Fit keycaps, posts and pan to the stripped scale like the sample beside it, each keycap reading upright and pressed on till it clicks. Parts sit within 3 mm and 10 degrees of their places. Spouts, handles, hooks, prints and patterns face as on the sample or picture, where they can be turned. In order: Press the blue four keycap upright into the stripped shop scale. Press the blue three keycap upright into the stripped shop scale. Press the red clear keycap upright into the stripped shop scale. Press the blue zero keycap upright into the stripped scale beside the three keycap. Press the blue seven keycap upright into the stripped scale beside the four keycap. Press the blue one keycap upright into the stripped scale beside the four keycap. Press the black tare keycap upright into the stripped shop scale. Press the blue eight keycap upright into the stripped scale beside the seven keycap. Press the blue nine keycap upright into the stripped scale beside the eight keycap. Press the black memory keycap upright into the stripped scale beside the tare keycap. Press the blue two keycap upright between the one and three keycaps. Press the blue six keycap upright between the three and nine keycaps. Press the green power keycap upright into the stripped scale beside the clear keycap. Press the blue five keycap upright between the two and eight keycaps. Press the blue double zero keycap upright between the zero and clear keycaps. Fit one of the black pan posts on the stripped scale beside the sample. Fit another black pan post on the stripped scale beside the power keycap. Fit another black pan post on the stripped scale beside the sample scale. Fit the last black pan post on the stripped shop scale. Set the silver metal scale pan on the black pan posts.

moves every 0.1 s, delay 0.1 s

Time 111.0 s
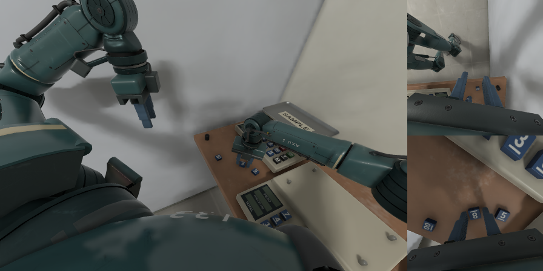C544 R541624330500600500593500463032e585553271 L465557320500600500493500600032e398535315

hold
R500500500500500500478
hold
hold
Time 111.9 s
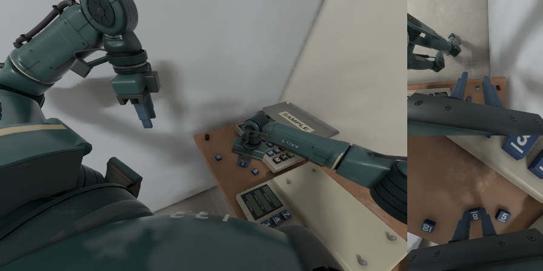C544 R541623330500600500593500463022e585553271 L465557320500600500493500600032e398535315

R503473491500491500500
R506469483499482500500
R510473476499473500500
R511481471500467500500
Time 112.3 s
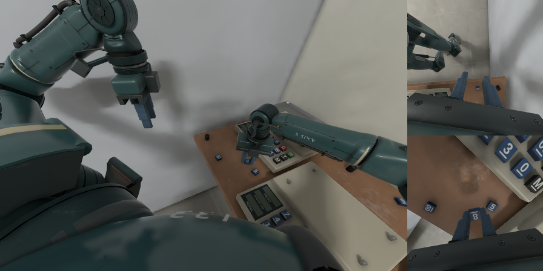C544 R544610324500600500599500488022e593546267 L465557320500600500493500600032e398535315

R512487469500465500500
R512490469499465500500
R511492470499466500500
R511494470499465500500
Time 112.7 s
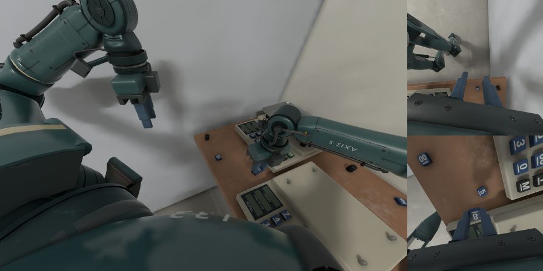C544 R549605310500600500591500541022e605542259 L465557320500600500493500600032e398535315

R512495469499465500500
R512496469500465500500
R512497470500465500500
R512498470500465500500e516492478
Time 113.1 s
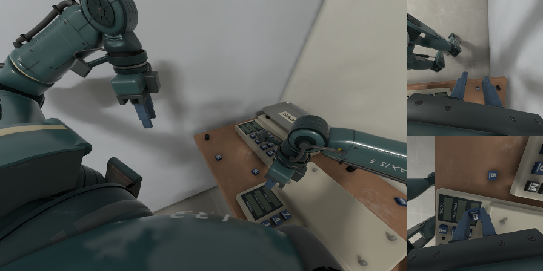C544 R555603296500600501557500582022e613540249 L465557320500600500493500600032e398535315

R512499469499465500500e516494477
R511500469499466500500
R511502469500466499500
R512504470500465499500
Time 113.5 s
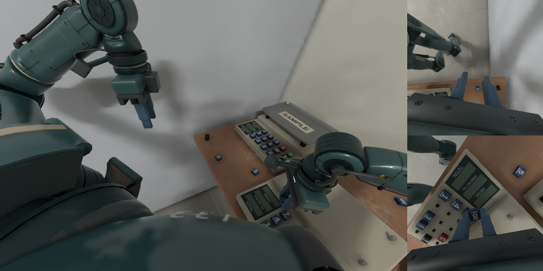C544 R560604282500600500507500600022e621539238 L465557320500600500493500600032e398535315

R511507472500467500500
R510510475499471500500
R507512482499479500500
R504513490500488500500
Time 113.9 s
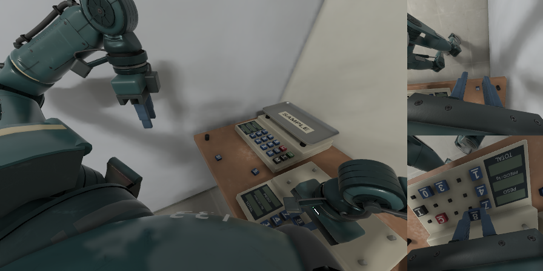C544 R564608271500600500463500593022e625541229 L465557320500600500493500600032e398535315

R501508496 L500500500
R500502499
R500500500
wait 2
R500503500
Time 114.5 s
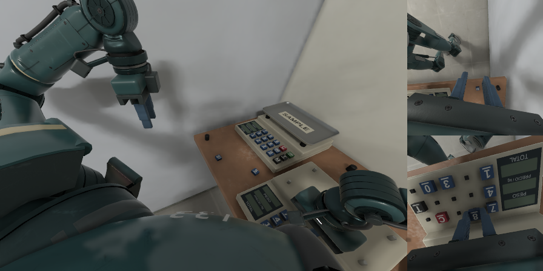C544 R565610271500600500461500592022e625542228 L465557320500600500493500600032e398535315

R500506500
R500506500
R500505500
R500505500
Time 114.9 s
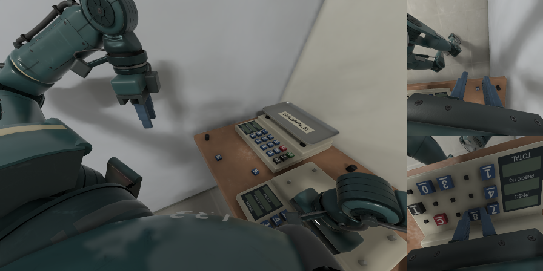C544 R565612271500600500461500592022e625543228 L465557320500600500493500600032e398535315

R500507500
R500510500
R501510500
R501513500e498503503
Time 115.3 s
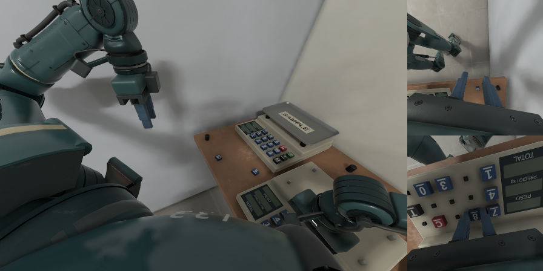C544 R565613271500600500461500592022e625544228 L465557320500600500493500600032e398535315

R501515500
hold
R501514500500500500500
R501508500
R501501500
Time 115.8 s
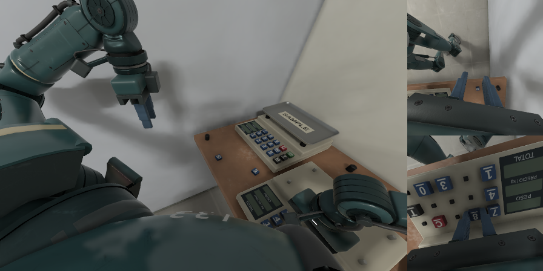C544 R565613271500600500461500592022e625543229 L465557320500600500493500600032e398535315

R501500500
hold
hold
hold
R501499500500500500510
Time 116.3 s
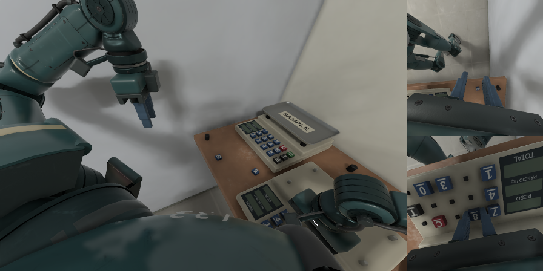C544 R565613271500600500461500592022e625543228 L465557320500600500493500600032e398535315

R501499500500500500504
hold
R500500500
R500499500
